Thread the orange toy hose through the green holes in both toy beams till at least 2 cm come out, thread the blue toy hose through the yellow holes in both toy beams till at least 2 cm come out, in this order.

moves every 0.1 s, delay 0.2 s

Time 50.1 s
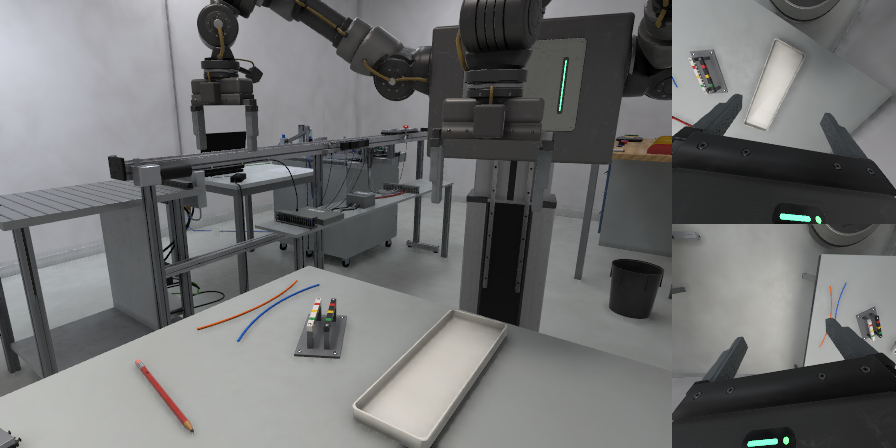C516 R449521463500600500591500458110e461430521 L548531383500600500591500458110e604429402

hold
B500500505
B500500518
R501500499 L501500500 B500500537
L502500498 B500500553
R502499497 B500500565
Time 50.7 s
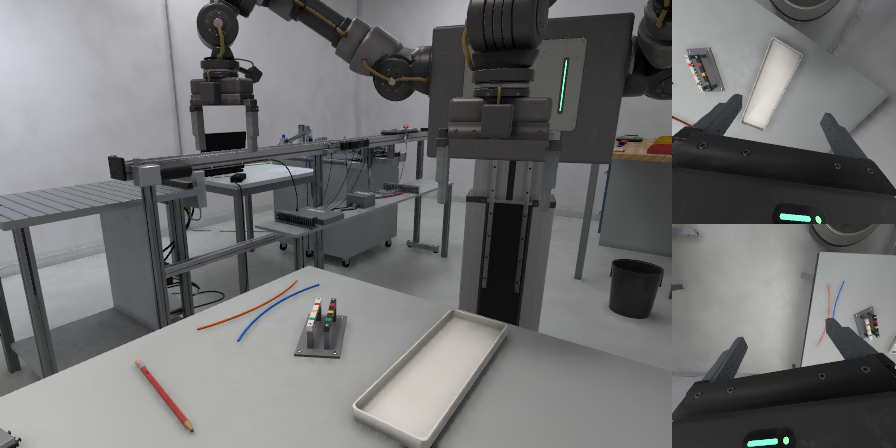C516 R449521459500600500592500461110e461430518 L551531382500600500592500461110e606429402

R502499497 L503500498 B500500569
B500500569
B500500562
B500500552
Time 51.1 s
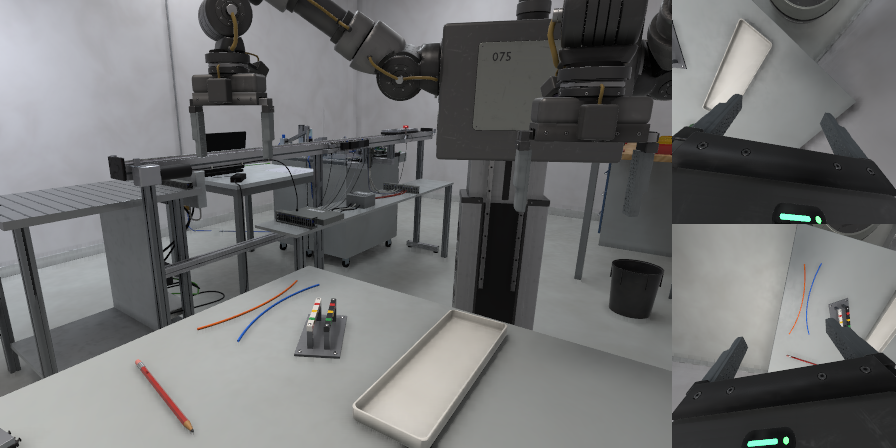C516 R460521430500600500598500478110e460430493 L575531373500600500598500479110e623429403

L499500501 B500500534
R499500502 B500500516
L498500501
R497500503 L497499501
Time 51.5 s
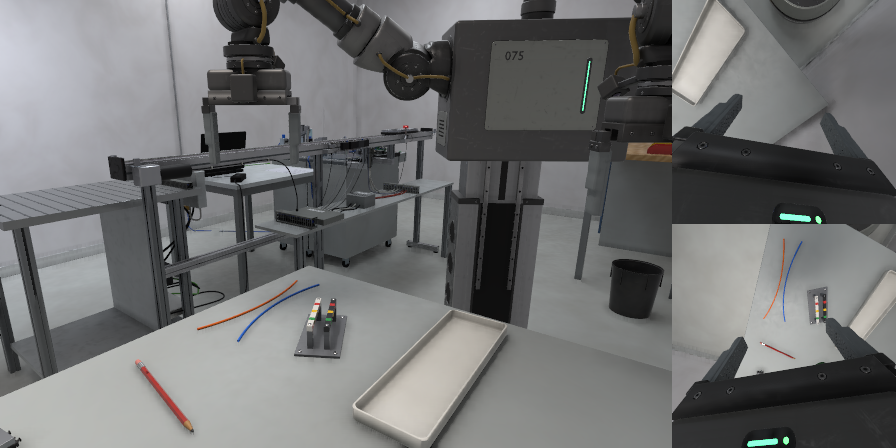C516 R471521412500600500600500491110e463430471 L592531370500600500600500491110e638428407

hold
hold
hold
L501500500
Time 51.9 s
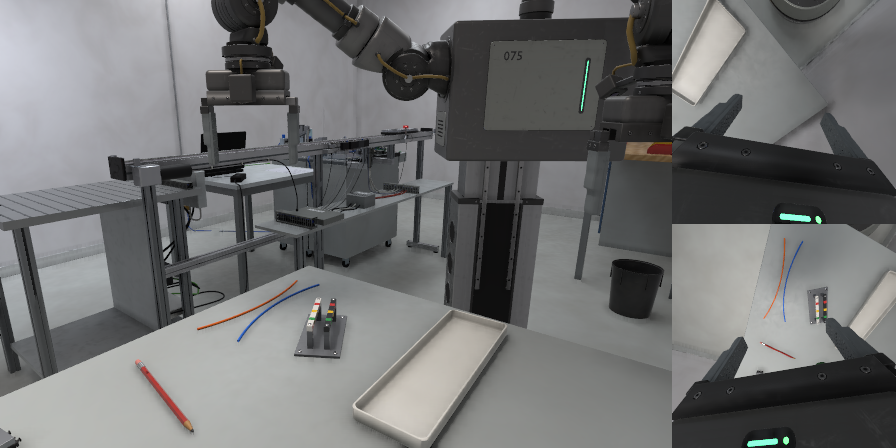C516 R470521413500600500600500491110e463430471 L591531370500600500600500491110e638429407

hold
hold
R499505500500494500500
R499510500500486500496
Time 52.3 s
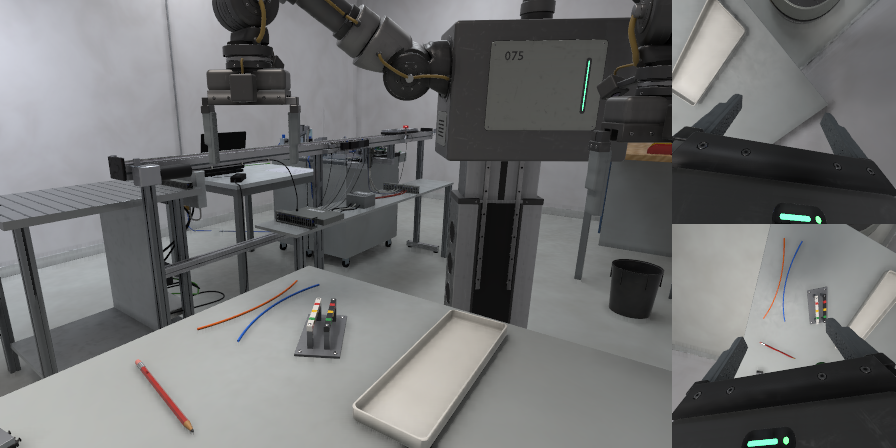C516 R470521412500600500600500491110e463430471 L591531370500600500600500491110e638429407

R497519500500474500500
R495526501500465500479
R493534501500456500500
R493538501500451500479
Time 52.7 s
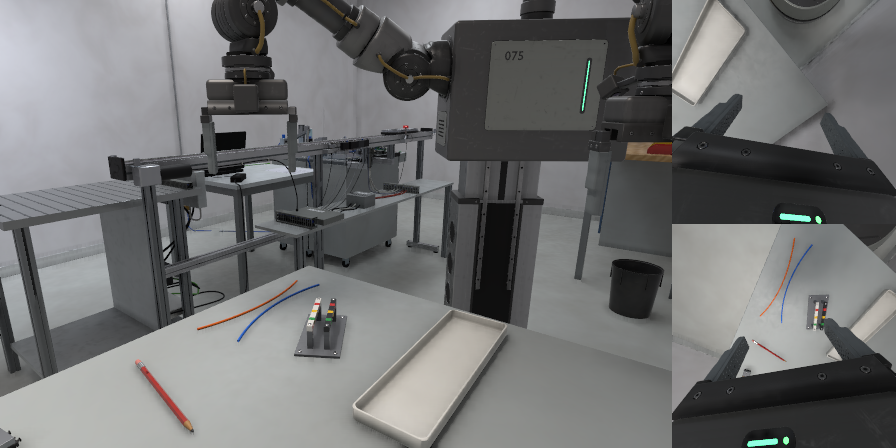C516 R470526412500600500599500513100e463431470 L591531370500600500600500491110e638429407

R493541500500447500500
R493540500500446500479
R493541500500446500500
R493540500499445500478
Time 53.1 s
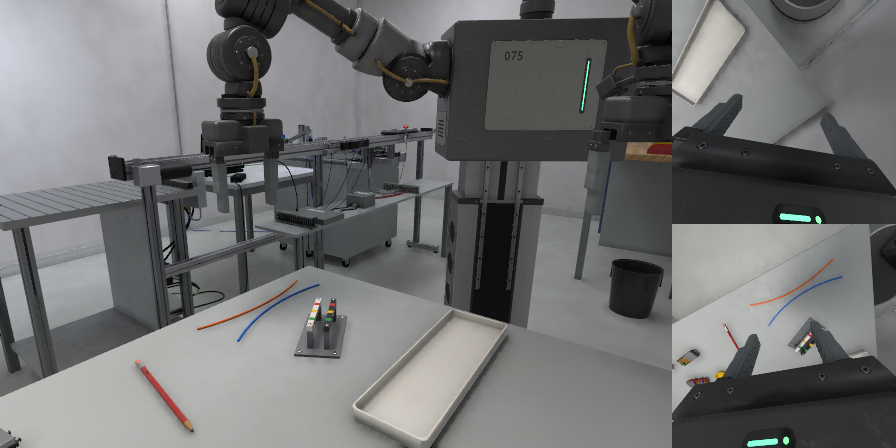C516 R467540413500600501572499570065e460437466 L591531370500600500600500491110e638429407

R493541501499445500500
R493540501499446500491
R493540501499447500500
R494538500499449500500
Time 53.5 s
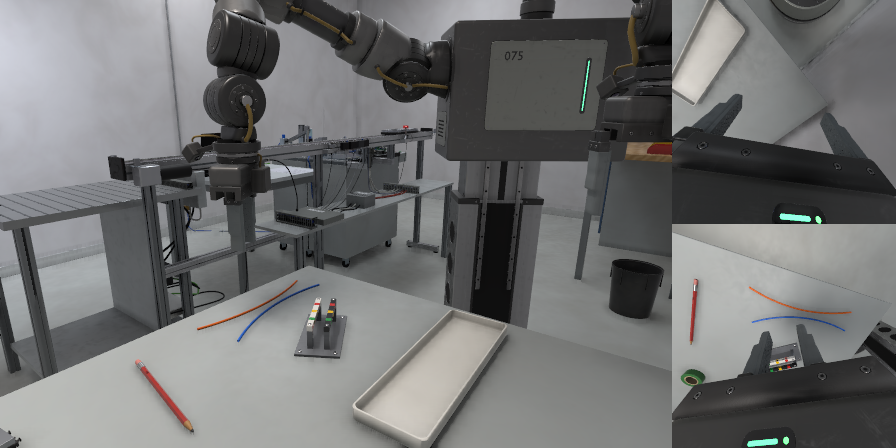C516 R464555413500600501509499600031e459443460 L591531370500600500600500491110e638429407

R495535500499453500500
R497530500500460501500
R498522500500469501500
R499515500500479500500
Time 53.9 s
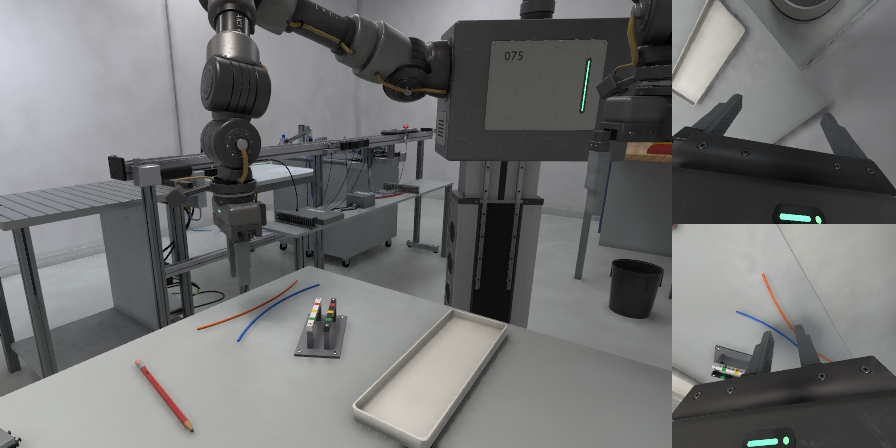C516 R462570413500600500448500585031e459450453 L591531370500600500600500491110e638429407

R500507500499489500500
R500503501
hold
R500500500500500500500
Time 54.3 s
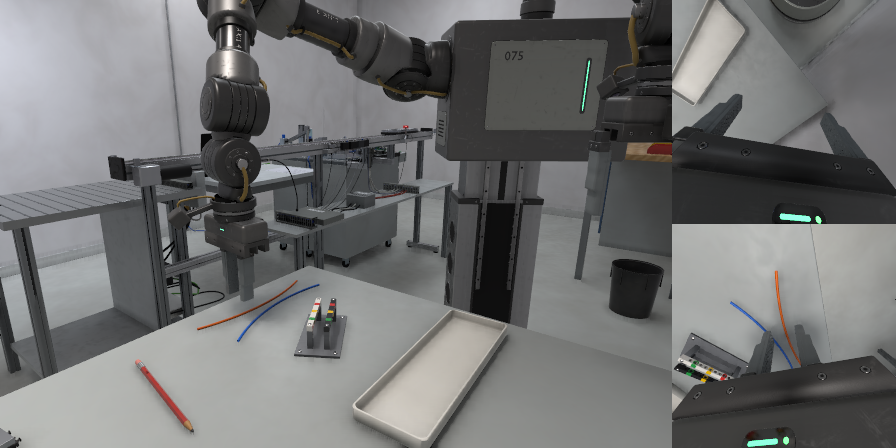C516 R462575413500600500428500570031e460453449 L591531370500600500600500491110e638429407

hold
hold
R500499500
hold
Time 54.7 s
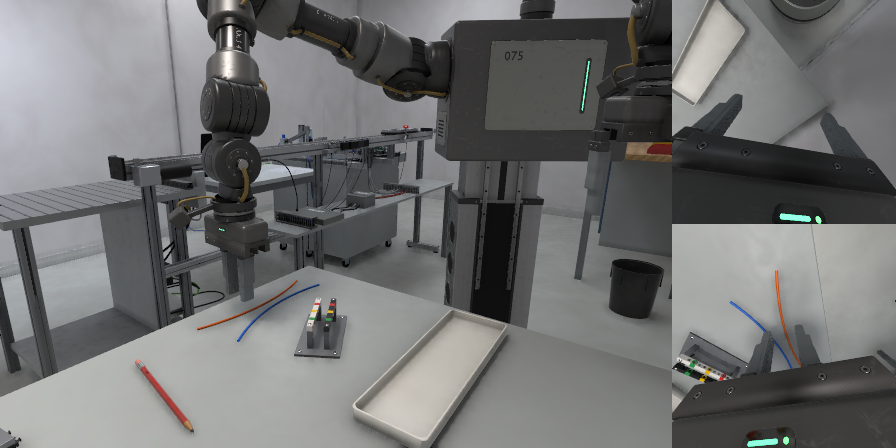C516 R462575413500600500428500569031e459454449 L591531370500600500600500491110e638429407

hold
hold
R500506500500500500491
R499512500500501500485
R499518499
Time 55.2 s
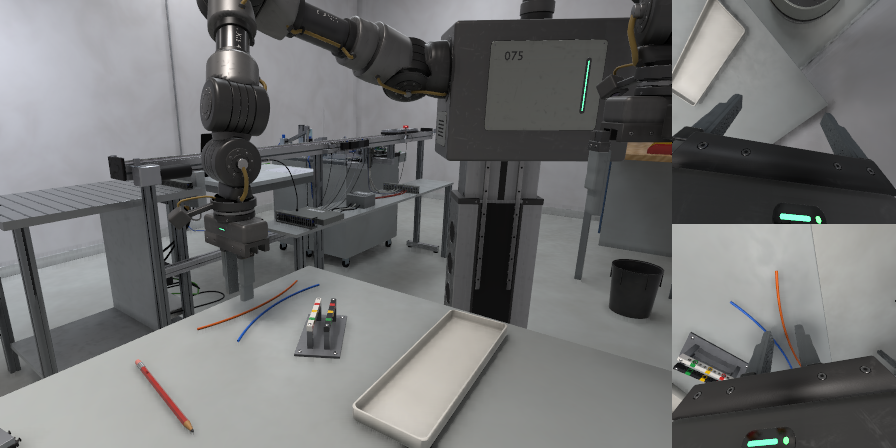C516 R462575413500600500428500569031e459453449 L591531370500600500600500491110e638429407

R499519499500501500487
R500517499
R500512500
R501506500
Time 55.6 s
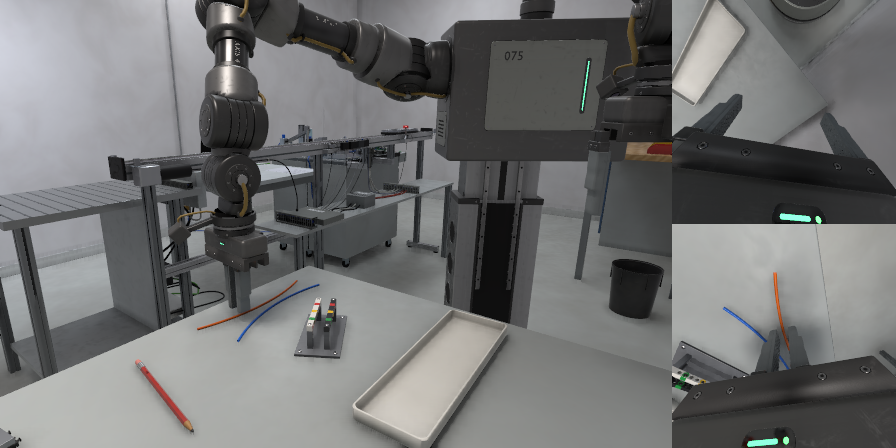C516 R461581413500600500429500570014e459458446 L591531370500600500600500491110e638429407

hold
hold
R500500500500500500486
hold
hold
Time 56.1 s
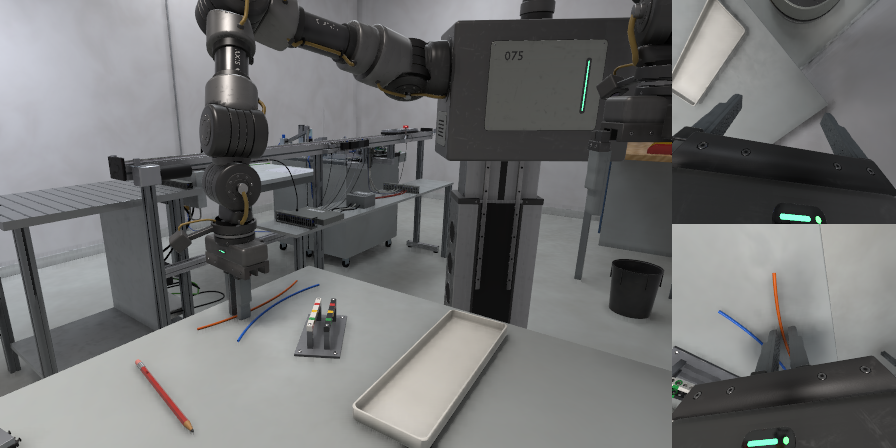C516 R461584413500600500429500570014e459460445 L591531370500600500600500491110e638429407

hold
hold
hold
R500496500500499500500
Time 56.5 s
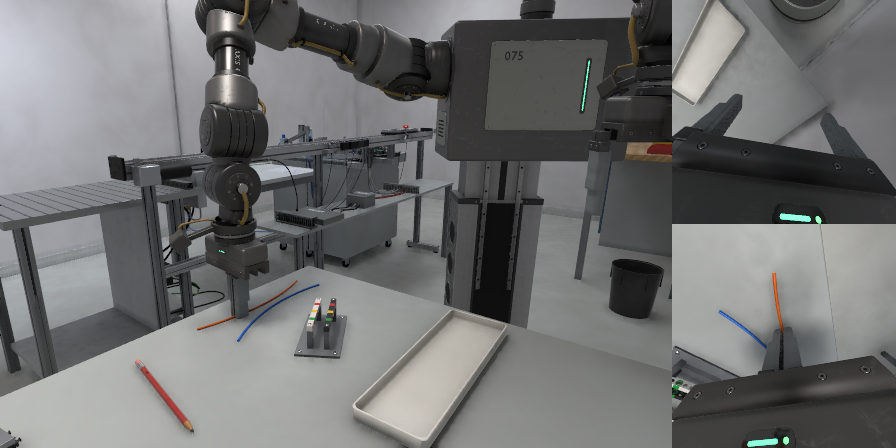C516 R461584413500600500429500570003e459460445 L591531370500600500600500491110e638429407

R500492500500497500500
R501485500500490500500
R501480500499482500500
R500473499499469501500
R500470497498460501500
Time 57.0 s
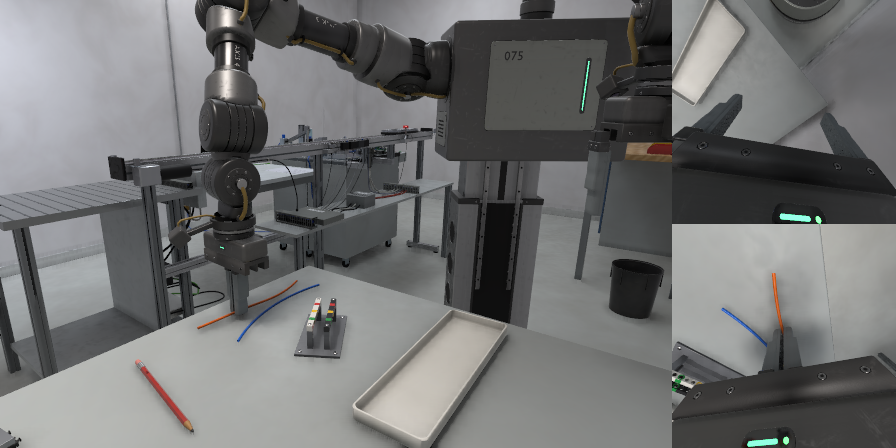C516 R461581413500600500426500567003e459458446 L591531370500600500600500491110e638429407

R499471490498452501500
R499475483498449501500e514477493
R498483475498447500500e516484485
R497490470497446499500e516492480
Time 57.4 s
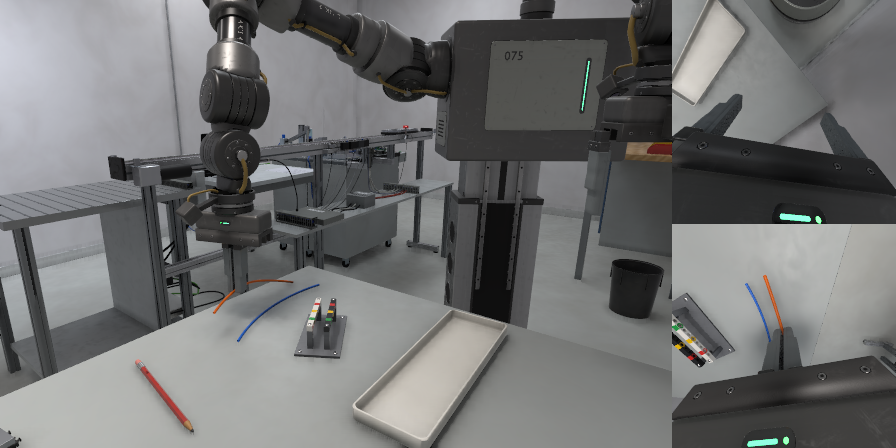C516 R461571411499600497403500526003e462449448 L591531370500600500600500491110e638429407

R498498467497446499500e511504480
R499503468497446499500e508510481
R503512473498446498500e506518480
R506518479498448498500e505521480
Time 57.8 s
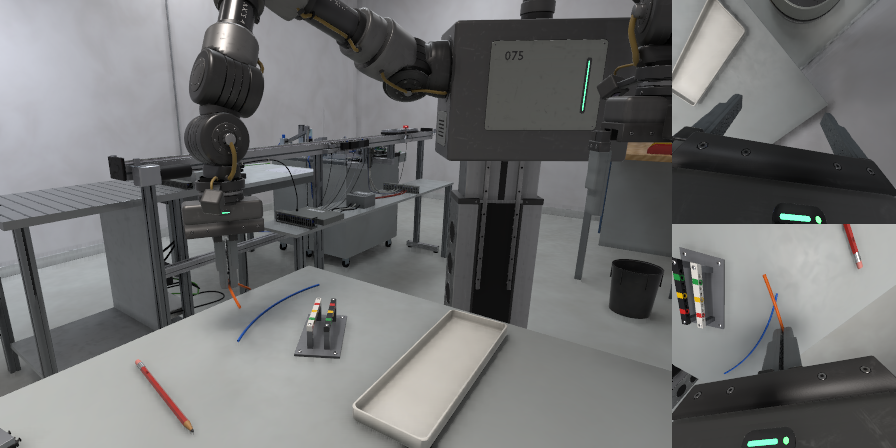C516 R460566401503600495409500458003e467445442 L591531370500600500600500491110e638429407

R513522488498453498500e505521481
R517521494498458498500e503518486
R521514498499468498500e504512489
R520507499500478499500
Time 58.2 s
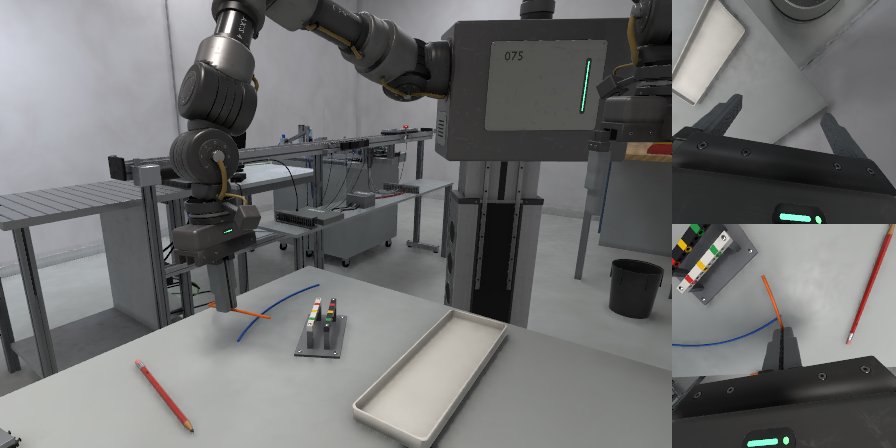C516 R462572392508600496455500411003e469452434 L591531370500600500600500491110e638429407

R517501499500488500500
R512500499e501500499
hold
R502500500
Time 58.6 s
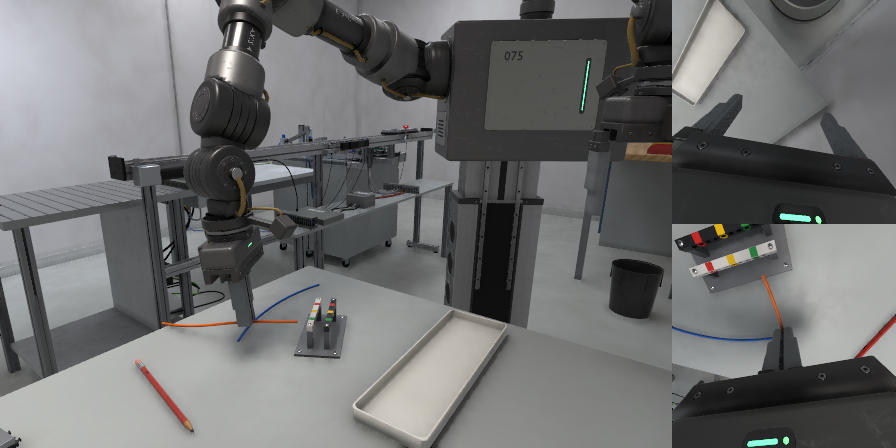C516 R469576392511599499487500401003e471454430 L591531370500600500600500491110e638429407

hold
hold
hold
hold
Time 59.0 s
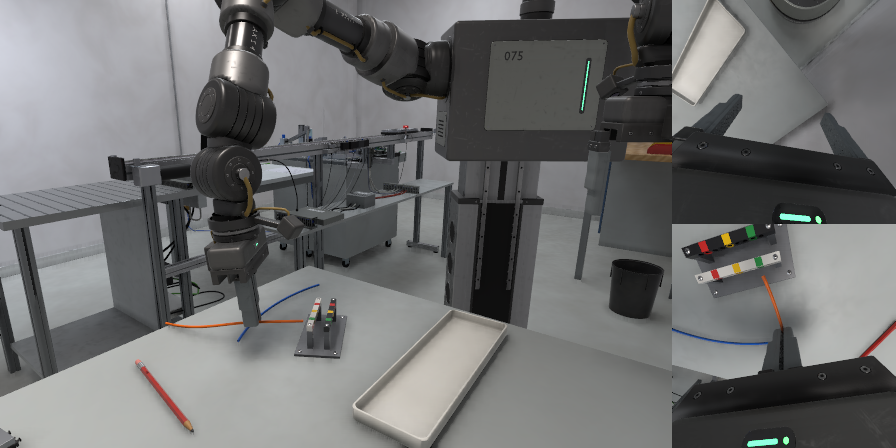C516 R470576391511599499488500401003e471455431 L591531370500600500600500491110e638429407

hold
R501500500
R502500499
R504500499
R505499499
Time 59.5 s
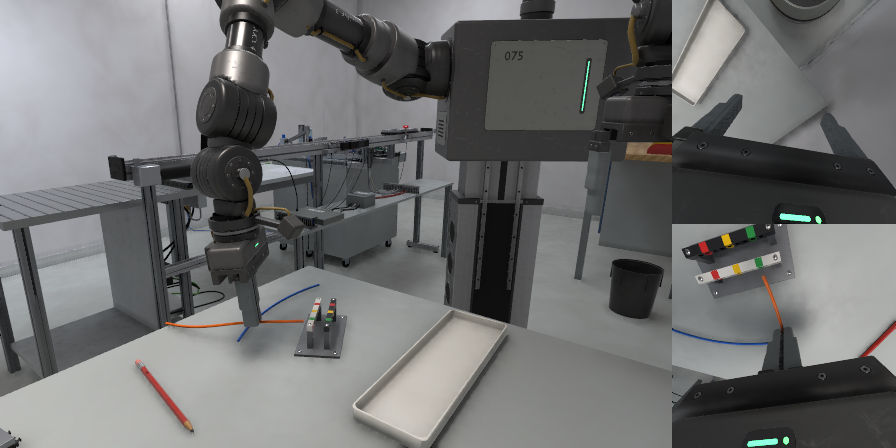C516 R471576391511599499488500401003e471455431 L591531370500600500600500491110e638429407

R507499500
R507499500
R508500502
R507500503
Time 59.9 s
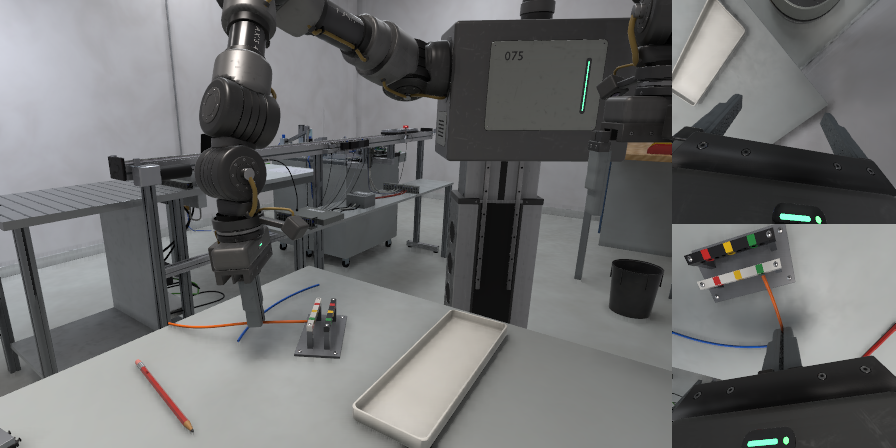C516 R472576391511599499488500401003e472455430 L591531370500600500600500491110e638429407

R508500504
R508499504
R508499503
R508499501e497501503
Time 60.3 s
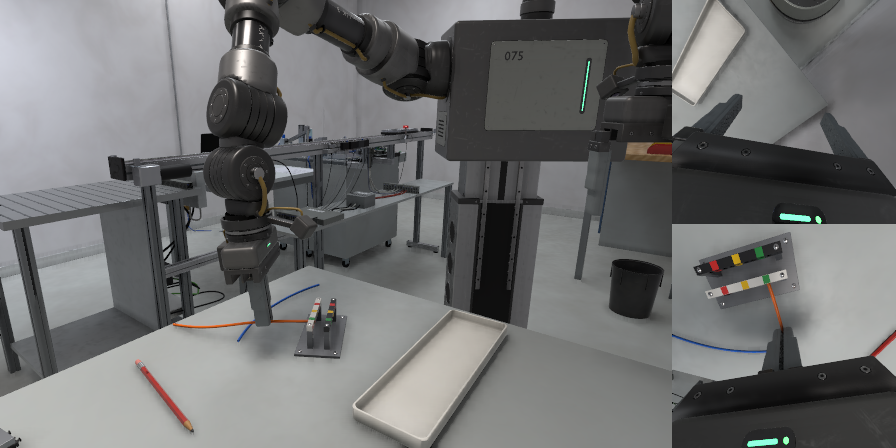C516 R475576392511599499487500401003e472454430 L591531370500600500600500491110e638429407

R508500500e496503503
R508500500e496504503
R510500499
R513499499
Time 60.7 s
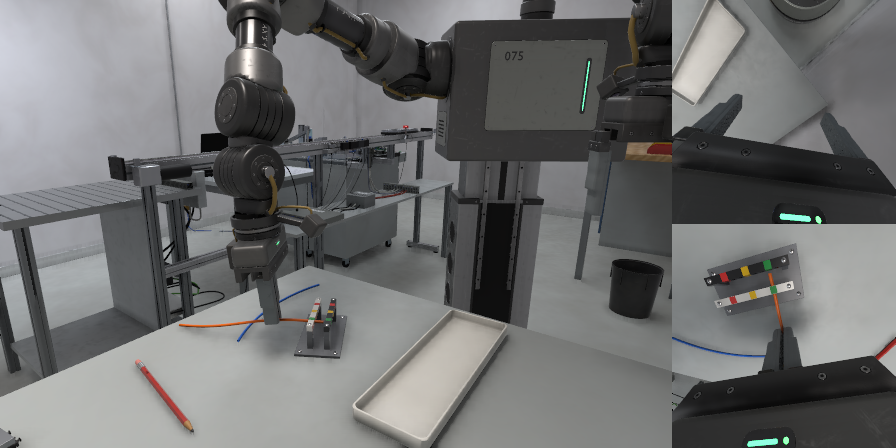C516 R478576392511599499487500401003e471454431 L591531370500600500600500491110e638429407

R515499498
R515499498
R514499497
R512499498
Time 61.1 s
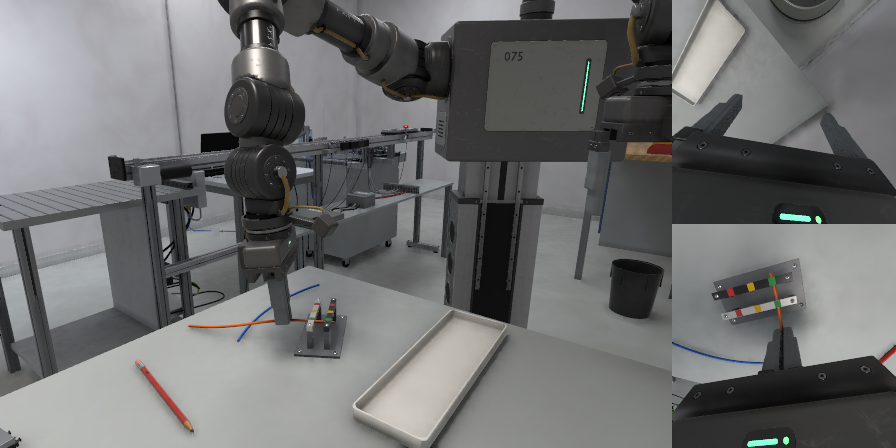C516 R482576392511599499487500401003e472454430 L591531370500600500600500491110e638429407

R509500498
R506500499
hold
hold
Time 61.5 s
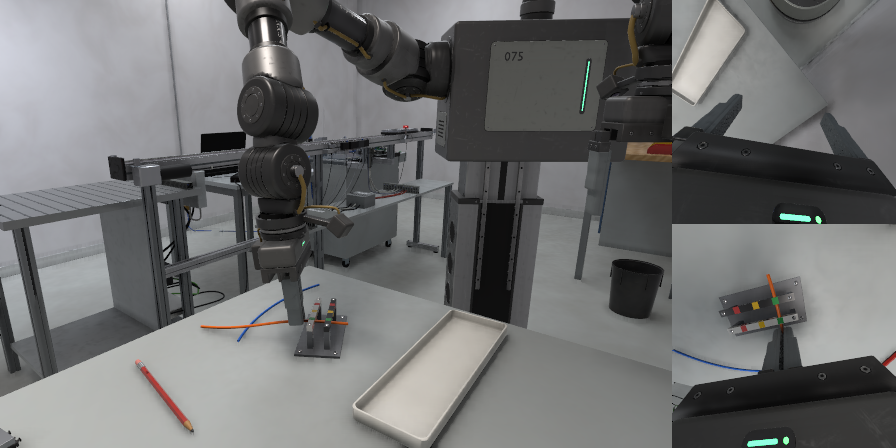C516 R487575391511599499488500401003e474454428 L591531370500600500600500491110e638429407

hold
R501499500500500500511
hold
hold
R500500500
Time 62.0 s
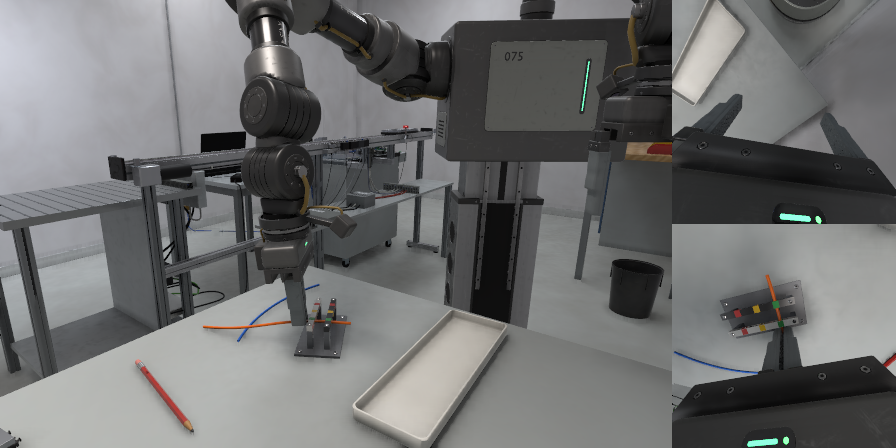C516 R488575391511599499488500401007e474454428 L591531370500600500600500491110e638429407

hold
R500496500
R500490500500501500500
R499481501500508500500
R498476502500516501506
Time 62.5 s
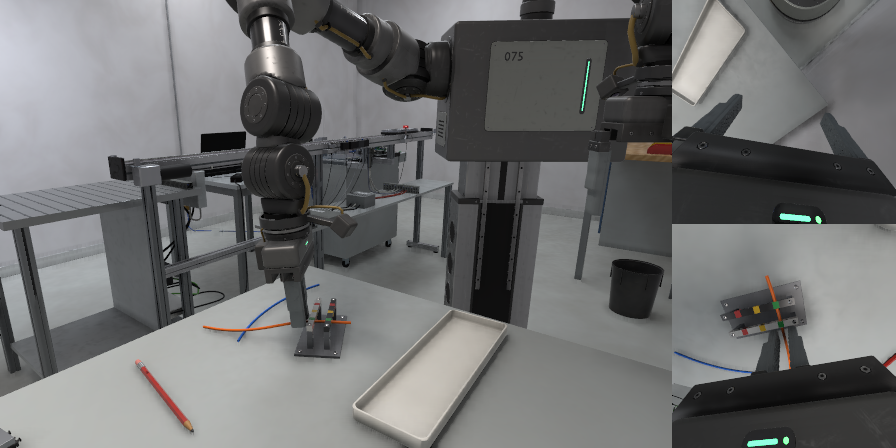C516 R488575391511599499488500401014e474453428 L591531370500600500600500491110e638429407

R492476508500529501500
R485480515501539502508
R478488522502546502500
R476494525502550503504
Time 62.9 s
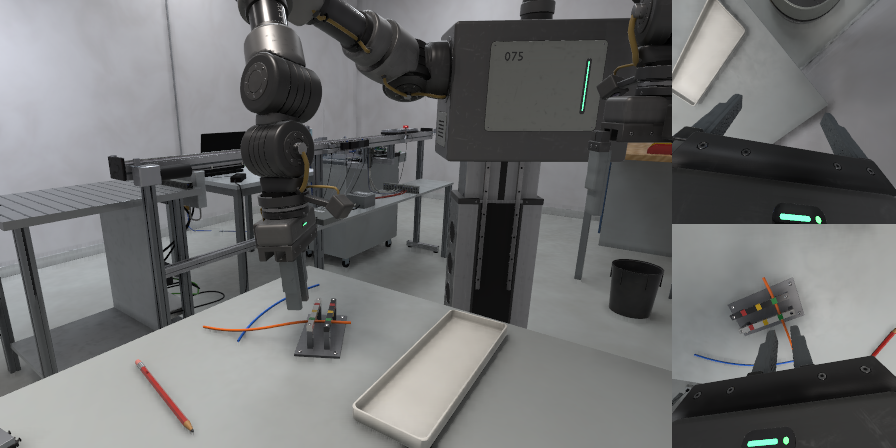C516 R487567391510599497469500405020e472448433 L591531370500600500600500491110e638429407

R475500526502551503500
R475504525503551502503
R476509524503551501500
R479514522503550501500
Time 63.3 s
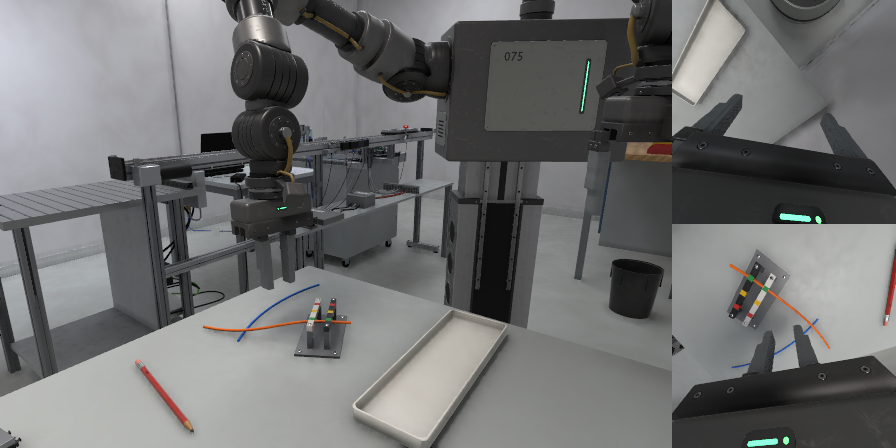C516 R478564400504600495420500441028e465447444 L591531370500600500600500491110e638429407

R485519517503548501500
R490522512503543500500
R495519506502534500500
R498514503502523500500
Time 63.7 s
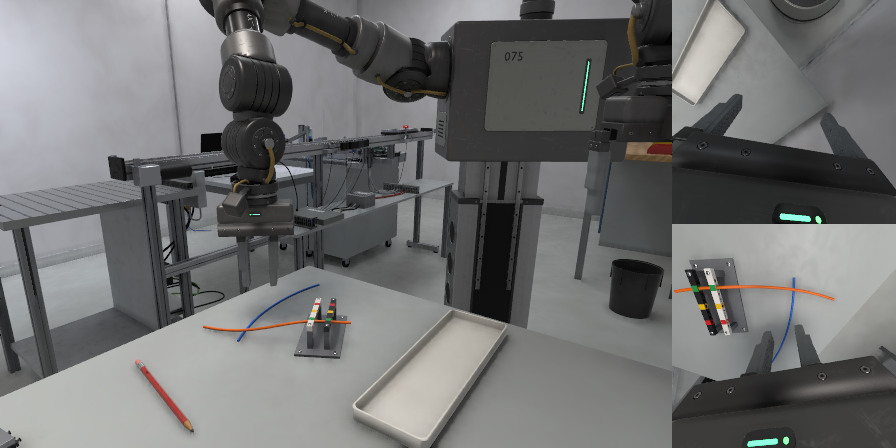C516 R471569409500600497400500501031e460452450 L591531370500600500600500491110e638429407

R499507501501512500500
hold
R500500501500501500500
hold
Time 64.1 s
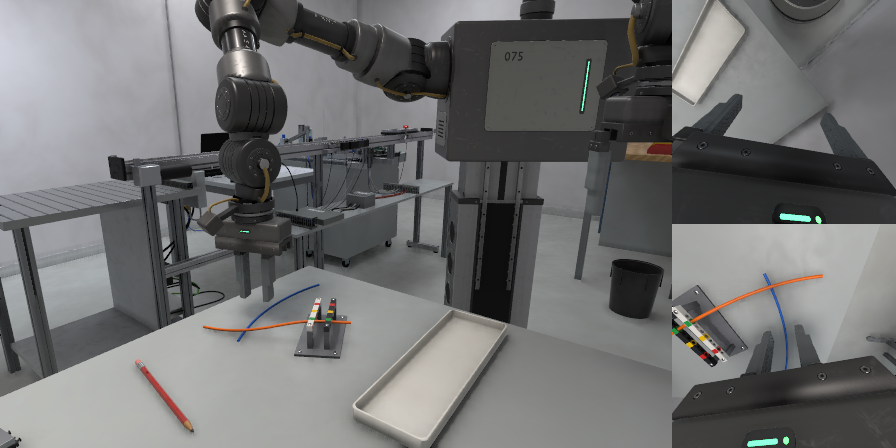C516 R469575410500600500406500535031e459457448 L591531370500600500600500491110e638429407

hold
R501499500
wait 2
R500500500
R500503499500500500492
R500509499
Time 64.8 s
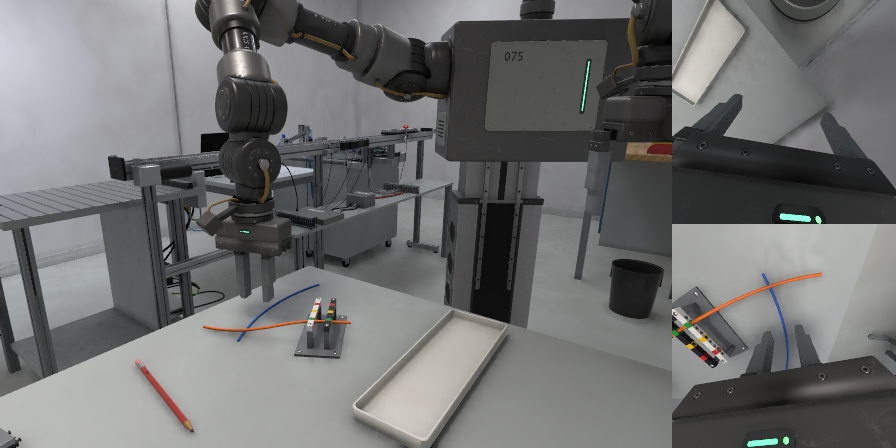C516 R469575410500600500407500536031e459457448 L591531370500600500600500491110e638429407

R500515498500499500486
R500519498
R499518499
R500515500
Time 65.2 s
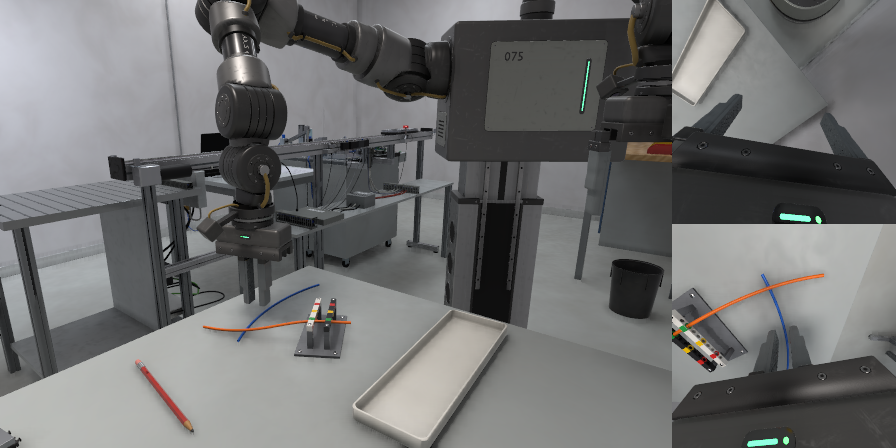C516 R469578410500600500407500536017e459459447 L591531370500600500600500491110e638429407

R500509500
hold
R500501500499500500497
hold
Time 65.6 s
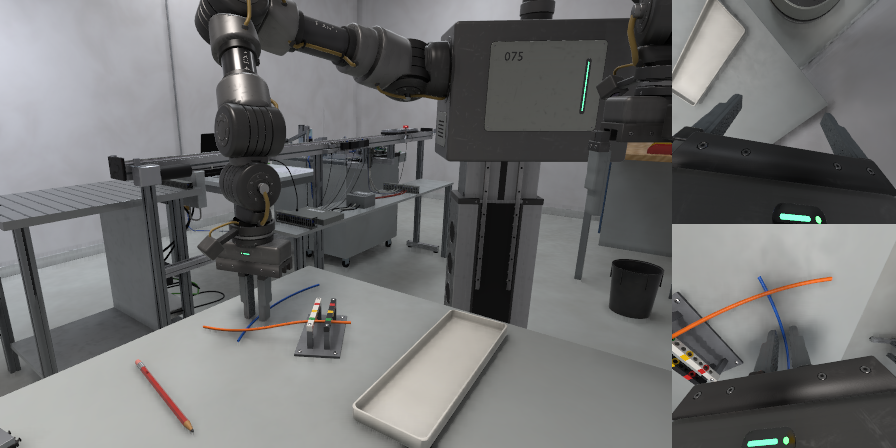C516 R469584410500600501406500535017e459463444 L591531370500600500600500491110e638429407

R500500500500500500484
hold
hold
hold
